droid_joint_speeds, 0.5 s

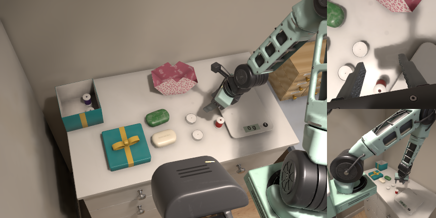R joints 26 48 21 131 -19 -9 141, 636 -105 87, 26 26 -93, 71 -71 0, 58. Torso joints 918. Camera 99 298 1016, 50 -21 -84, -28 -96 7

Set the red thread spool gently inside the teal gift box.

[0.06, 0.17, -0.16, 0.17, -0.04, -0.33, -0.17, 0.47, 0.000]
